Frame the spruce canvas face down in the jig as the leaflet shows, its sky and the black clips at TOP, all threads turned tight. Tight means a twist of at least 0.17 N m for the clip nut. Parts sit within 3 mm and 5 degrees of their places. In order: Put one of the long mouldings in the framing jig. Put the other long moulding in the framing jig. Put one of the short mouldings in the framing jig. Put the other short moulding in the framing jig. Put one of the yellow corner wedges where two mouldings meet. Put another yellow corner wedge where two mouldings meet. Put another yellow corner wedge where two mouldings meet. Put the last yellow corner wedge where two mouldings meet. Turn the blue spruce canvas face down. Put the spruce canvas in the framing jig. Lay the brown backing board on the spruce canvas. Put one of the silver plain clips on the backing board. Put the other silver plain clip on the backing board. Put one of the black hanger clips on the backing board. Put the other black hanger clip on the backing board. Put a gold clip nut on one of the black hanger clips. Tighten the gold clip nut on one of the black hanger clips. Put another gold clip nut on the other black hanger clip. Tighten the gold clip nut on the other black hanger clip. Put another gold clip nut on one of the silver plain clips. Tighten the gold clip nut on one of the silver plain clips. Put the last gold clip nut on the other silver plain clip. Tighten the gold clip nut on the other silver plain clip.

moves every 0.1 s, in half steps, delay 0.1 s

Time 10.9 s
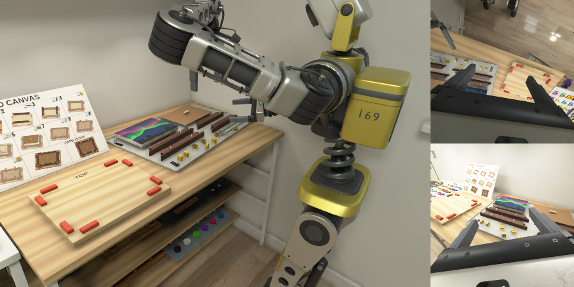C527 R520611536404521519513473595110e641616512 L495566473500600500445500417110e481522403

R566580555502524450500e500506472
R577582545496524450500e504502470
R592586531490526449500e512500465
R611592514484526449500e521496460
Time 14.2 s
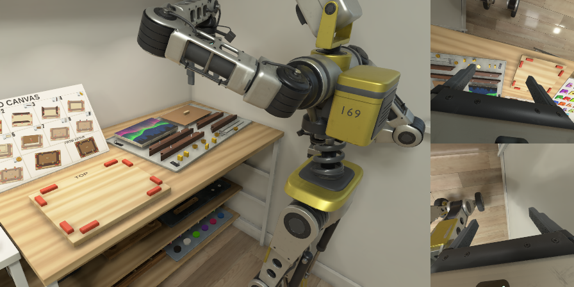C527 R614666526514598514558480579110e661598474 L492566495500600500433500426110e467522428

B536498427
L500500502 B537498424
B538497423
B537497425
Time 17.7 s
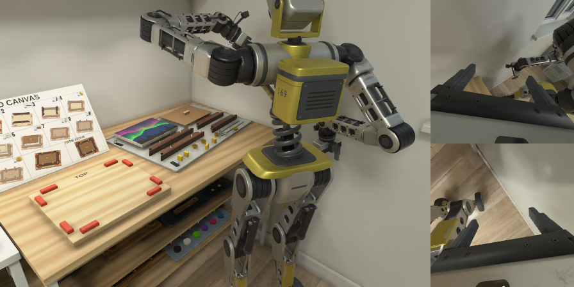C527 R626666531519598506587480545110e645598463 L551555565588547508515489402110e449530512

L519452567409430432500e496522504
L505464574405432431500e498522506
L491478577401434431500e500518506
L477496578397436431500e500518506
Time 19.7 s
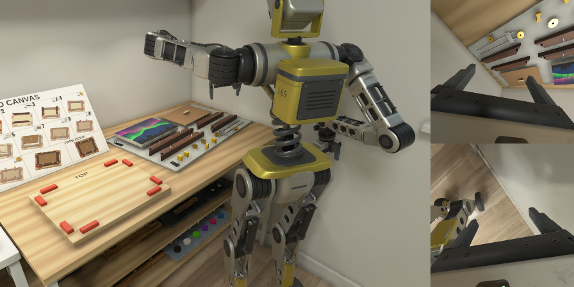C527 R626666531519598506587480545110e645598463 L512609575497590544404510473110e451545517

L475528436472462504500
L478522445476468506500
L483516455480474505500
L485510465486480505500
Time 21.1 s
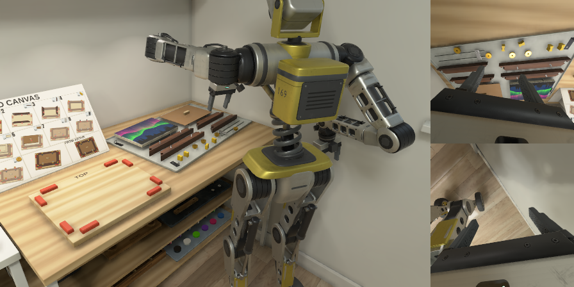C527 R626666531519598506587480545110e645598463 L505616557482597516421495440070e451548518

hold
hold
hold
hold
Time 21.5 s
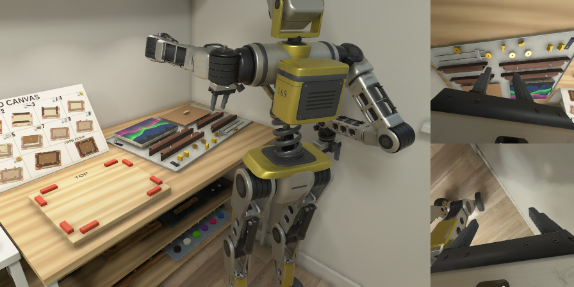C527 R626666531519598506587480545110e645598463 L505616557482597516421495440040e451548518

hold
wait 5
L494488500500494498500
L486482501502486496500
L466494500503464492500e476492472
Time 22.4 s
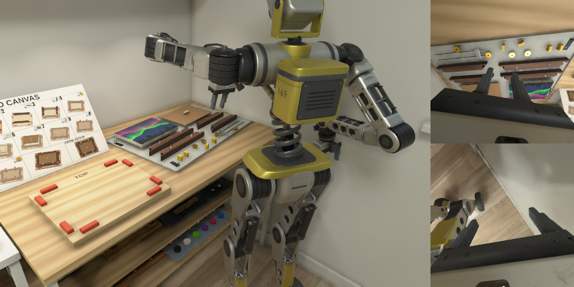C527 R626666531519598506587480545110e645598463 L504614557482597515422496437040e451547518

L446514500505442486500
L428534501505422482500
L418546502505412482500
L416550502505408482500
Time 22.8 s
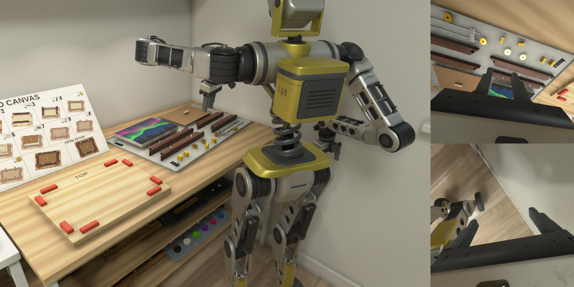C527 R626666531519598506587480545110e645598463 L492619557487598511459505409040e444549509

L416550502503406484500
L416550502501406484500e481522455
L416548502501406486500e485516463
L416546502499408488500e490516471
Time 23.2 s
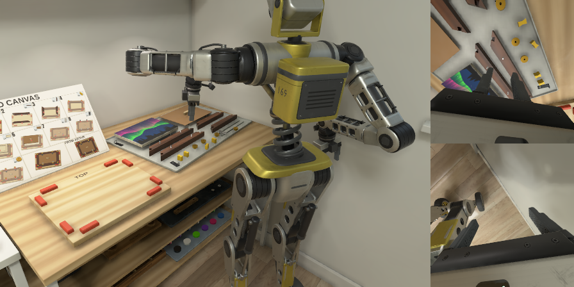C527 R626666531519598506587480545110e645598463 L474629558493600505528507404040e439556498

L420546500497412488500
L434548501497426490500
L448548500498442494500
L470538502498466498500
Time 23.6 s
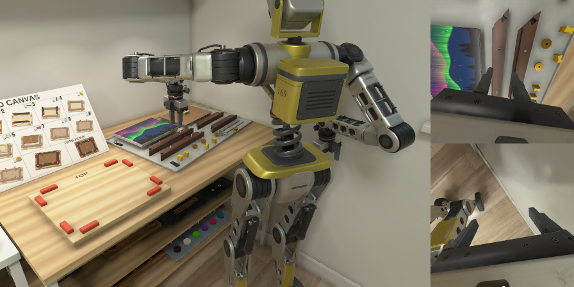C527 R626666531519598506587480545110e645598463 L458640558500600501577501437040e437560493

L488528501
L498514500500498500500
hold
hold
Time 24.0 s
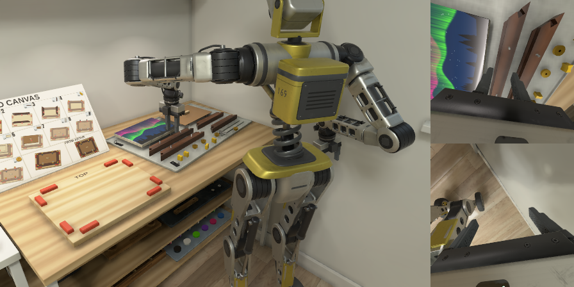C527 R626666531519598506587480545110e645598463 L455644558500600500584500445040e438563493

L500500500
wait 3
L497504492
L493510484
L490524479
L491536481
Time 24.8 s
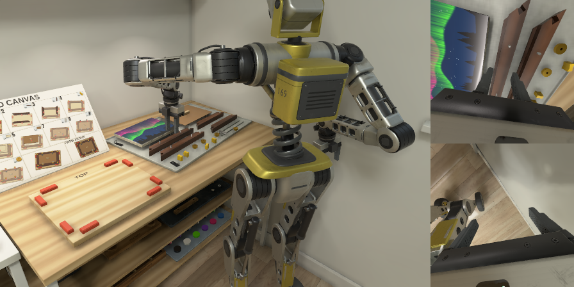C527 R626666531519598506587480545110e645598463 L455645556500600500584500445040e438563492

L495540486
L498534496
L500526500
L500518500e503502510
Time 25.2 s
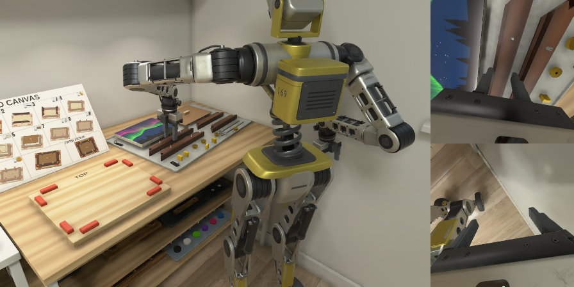C527 R626666531519598506587480545110e645598463 L453654554500600500584500445040e438567491

L500510500
hold
L500500500
hold
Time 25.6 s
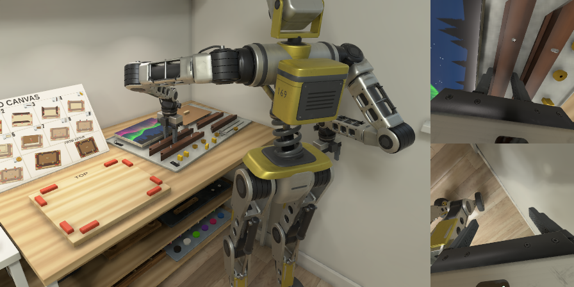C527 R626666531519598506587480545110e645599463 L453656554500600500584500445040e438566492

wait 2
L500500500500500502461
hold
L500500500500500500500
hold
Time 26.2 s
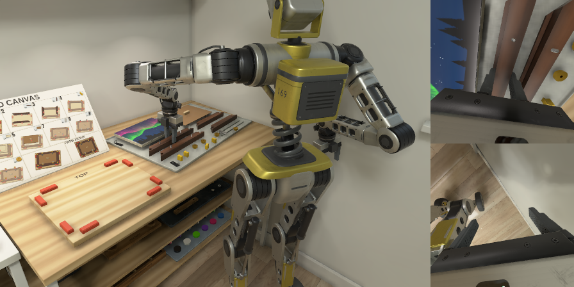C527 R626666531519598506587480545110e645598463 L453656554499600500584501445030e438566492

hold
hold
L500484500
L500466500
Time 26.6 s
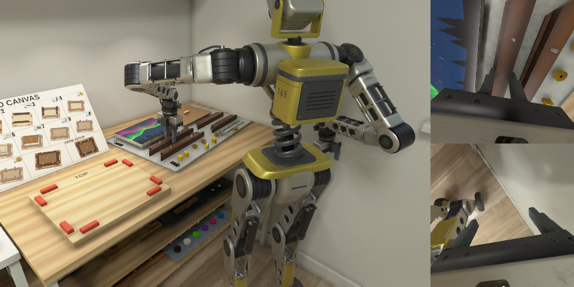C527 R626666531519598506587480545110e645599463 L453655553500600500584500445030e438566492

L500444498
L499430490
L494428466500502500500
L487442435
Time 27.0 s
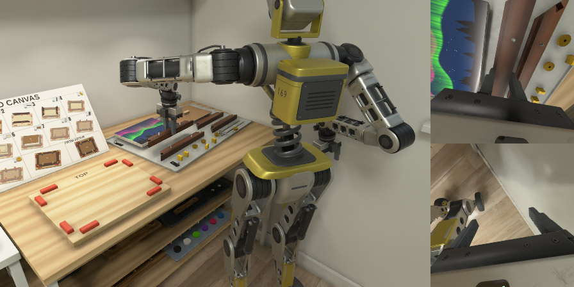C527 R626666531519598506587480545110e645599463 L453643552500600500583501445030e436562488

L479466403500504500500
L476486383
L475496375498504498500
L475496375498506498500
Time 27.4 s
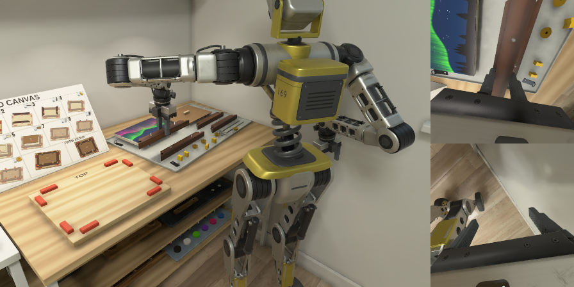C527 R626666531519598506587480545110e645599463 L449637530499600501582501443030e433557468

L475498373498506500500
L475498373500504500500
L475498373498504500500
L475498375498504500500e556470390
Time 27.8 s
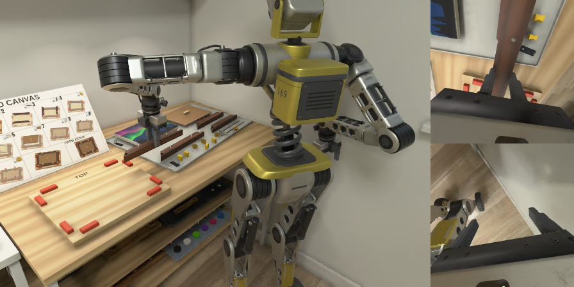C527 R626666531519598506587480545110e645599463 L443636500500600500580501439030e441548436

L475498375500504500500
L475496377500504500500
L475496375498504500500
L475498381498504500500e572468435
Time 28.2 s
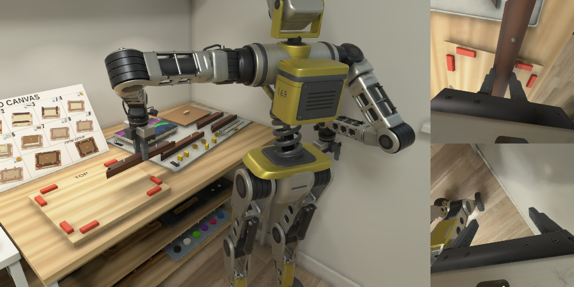C527 R626666531519598506587480545110e645599463 L438636477500600500578501437030e452543420

L479502397498504500500
L482506419500504500500
L488512447
L494514472
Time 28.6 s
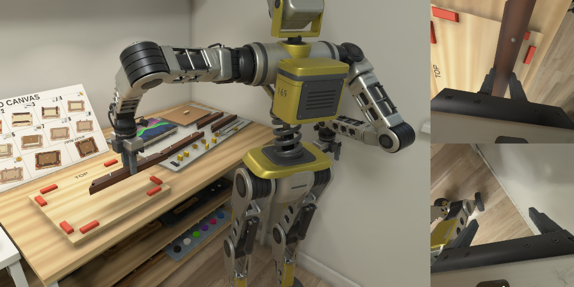C527 R626666531519598506587480545110e645598463 L434636457499600500576501435030e464537409

L499510488
hold
hold
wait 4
L497502484
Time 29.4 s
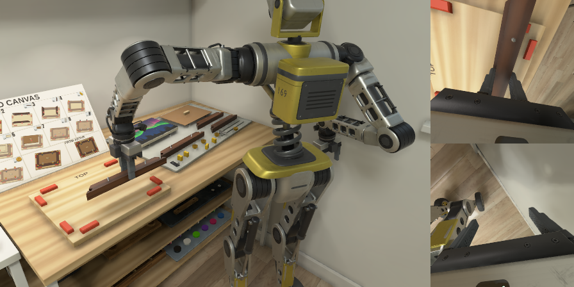C527 R626666531519598506587480545110e645598463 L433638455499600500576500435030e465537409

L491506465
L488510439
L485516425498498500500e525502484
L487528433
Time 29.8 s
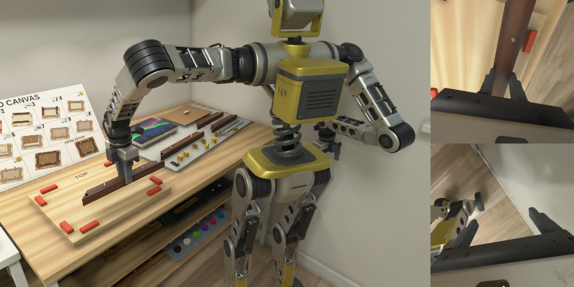C527 R626666531519598506587480545110e645598463 L432640448500600500576500435030e468536407

L493538454
L496536478
L497530492
L500522500
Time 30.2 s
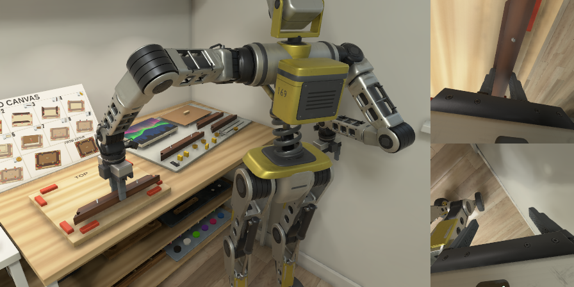C527 R626666531519598506587480545110e645598463 L430647437500600499576500436030e468540407

L504518500
L502514498
L500512500
L500506500
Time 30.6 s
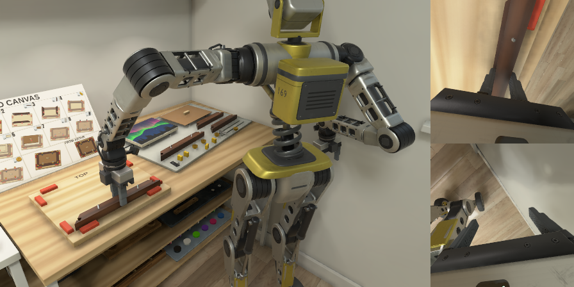C527 R626666531519598506587480545110e645598463 L430651437500600499576500436030e466541407

L500502500
hold
hold
L500500500500500500510
hold
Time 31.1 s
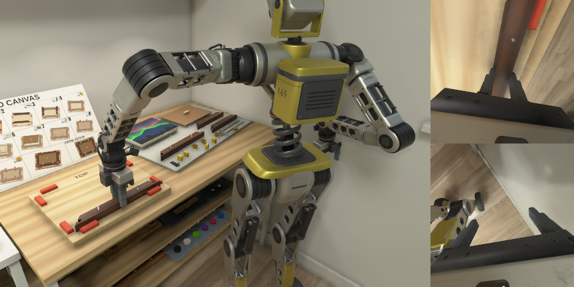C527 R626666531519598506587480545110e645598463 L430652437500600500576500436030e466541408

hold
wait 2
L500486502
L500470504498502500500
L503450512498510500500e521476490
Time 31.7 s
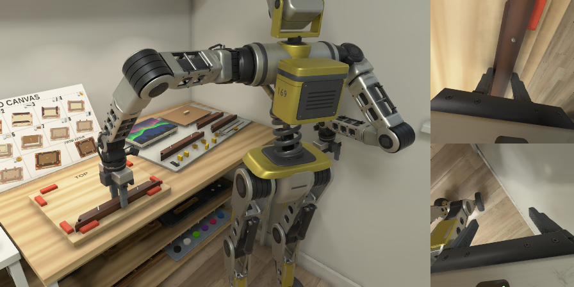C527 R626666531519598506587480545110e645598463 L430651437500600500576500436040e466541407

L508440526500522498500
L518454555500546498500
L528476586500570498500
L534492606500586498500e456502527
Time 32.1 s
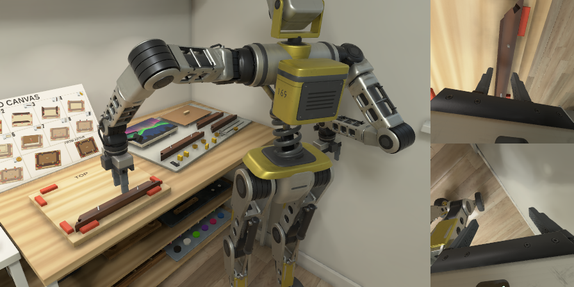C527 R626666531519598506587480545110e645598463 L432640443500600499564499423040e469535407

L536498610500592498500e446516536
L536502614502594500500e437522549
L536502614502594498500e434526557
L536500612500594498500e433530567
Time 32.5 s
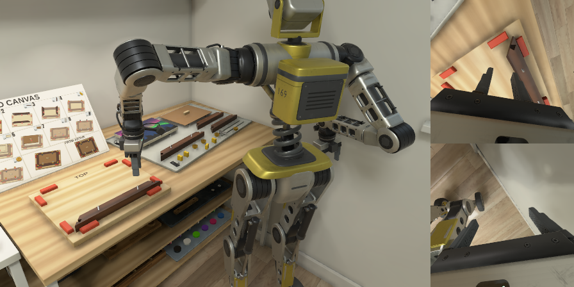C527 R626666531519598506587480545110e645598463 L441639469500600499494499400040e454539418

L536500612500594500500e435534573
L538502612502594500500e440540583
L536502614502594498500e444544590
L536500612500594498500
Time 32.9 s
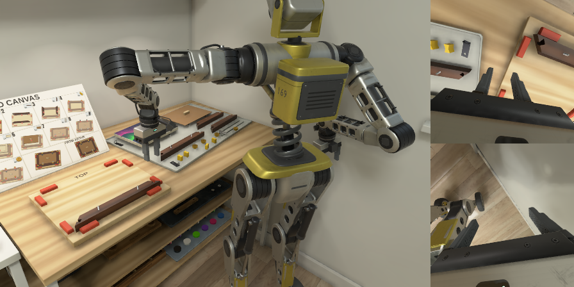C527 R626666531519598506587480545110e645598463 L447639490500600499437499422040e444545430

L536500612500594500500
L536500612500592500500
L536500612502592498500
L536500610502592498500
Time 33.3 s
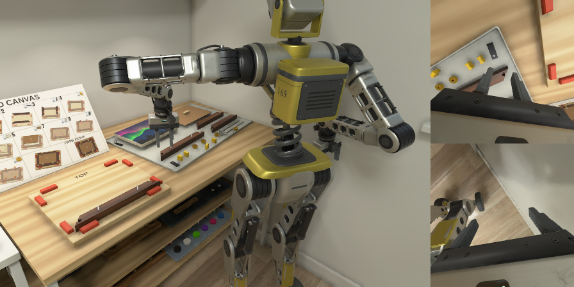C527 R626666531519598506587480545110e645598463 L455640514500600499402500481040e435554452

L533502604500586500500e496522609
L528510586500572500500
L521518565502556500500
L513522535502532500500
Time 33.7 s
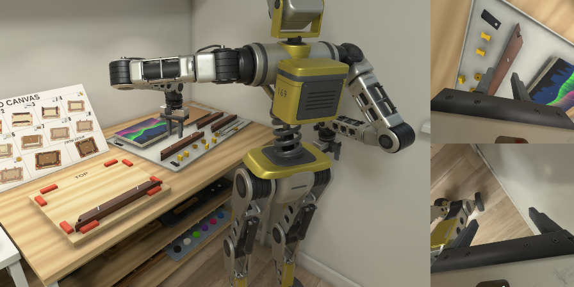C527 R626666531519598506587480545110e645598463 L462640536500600499409501541040e434560475

L505520516500514500500
L500514502500504500500
hold
hold
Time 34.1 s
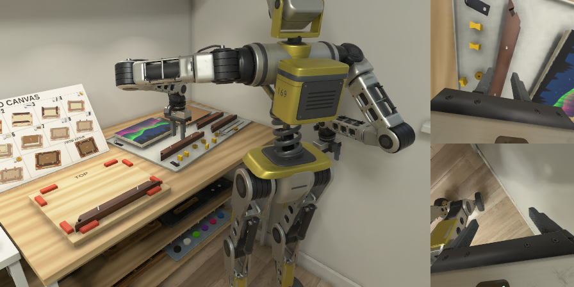C527 R626666531519598506587480545110e645598463 L464645541500600499417501555040e435562481

L500500500
hold
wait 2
L507502508
L513508517
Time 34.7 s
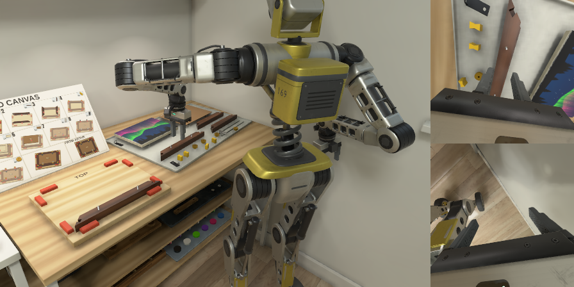C527 R626666531519598506587480545110e645598463 L464645541500600499416501555040e435563481

L518522523
L518534521502498500500
L511538511
L502534504
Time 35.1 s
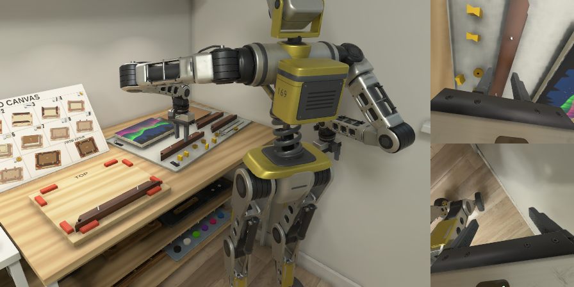C527 R626666531519598506587480545110e645598463 L467651545500600500416500554040e437566487

L500526500
L500518500
L500508500
hold
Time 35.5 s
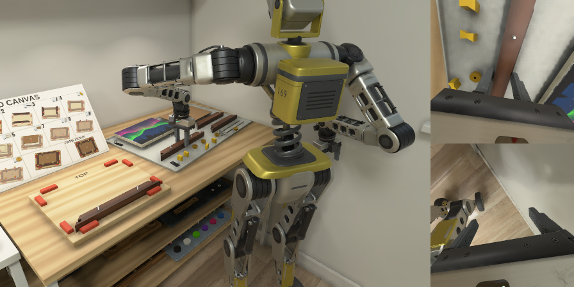C527 R626666531519598506587480545110e645598463 L467655545500600500416500554040e437568487

L500500500
hold
L500500500500500500460
hold
hold
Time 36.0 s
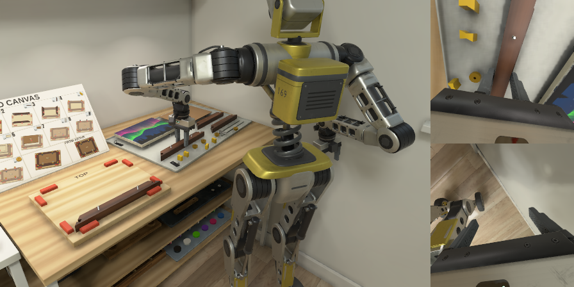C527 R626666531519598506587480545110e645598463 L467655545500600500416500554029e437568487

hold
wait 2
L500486500
L500468500
L500444500
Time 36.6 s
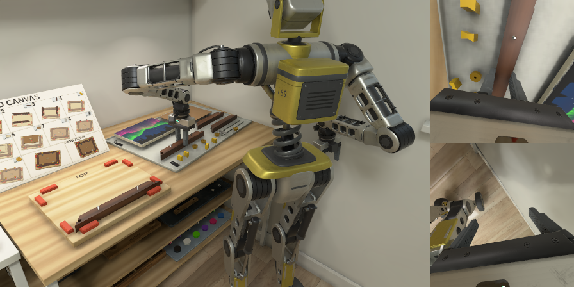C527 R626666531519598506587480545110e645598463 L467653545500600500416500554030e437568487

L498430498500496500500
L489428489500486500500e488464477
L478438477498472500500
L470462466498458500500
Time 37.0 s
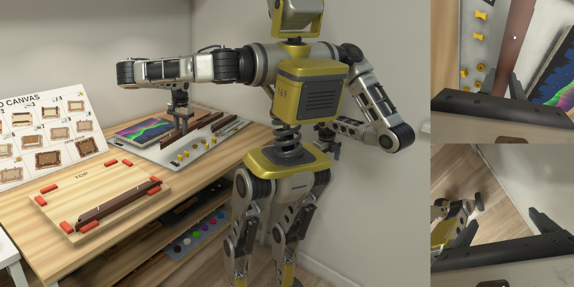C527 R626666531519598506587480545110e645598463 L466639544500600500412500548030e435562483

L463486461500448500500
L461498457500444500500
L459498455500444500500
L461498455500444500500
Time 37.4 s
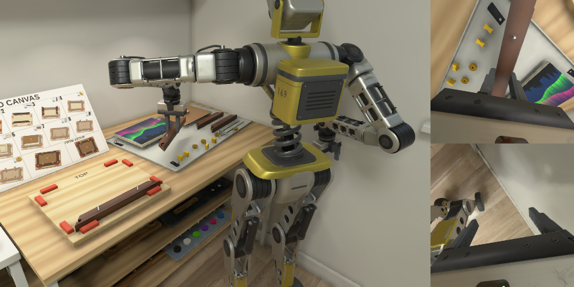C527 R626666531519598506587480545110e645598463 L457636534500600500400500506030e433558469

L461498457500444500500
L459498457500444500500
L459500455498444500500
L459500455498444500500
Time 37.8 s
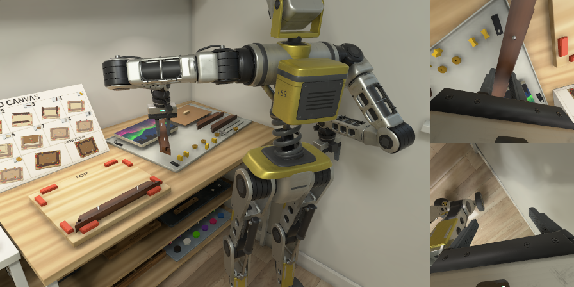C527 R626666531519598506587480545110e645598463 L449636525500600500405500470030e434556461

L459498457500444500500
L461498457500444500500
L461498457500444500500
L459498457500444500500
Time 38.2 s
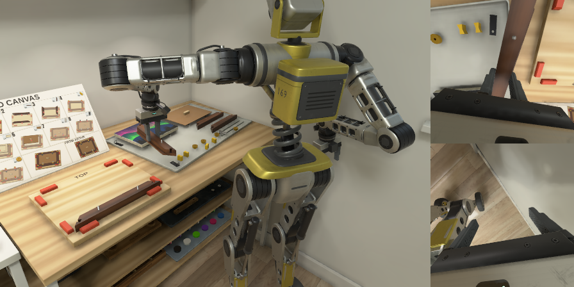C527 R626666531519598506587480545110e645598463 L441636516500600500425500434030e435553451

L459498455500444500500
L461498455500444500500
L461498457500444502500
L459498457500444500500
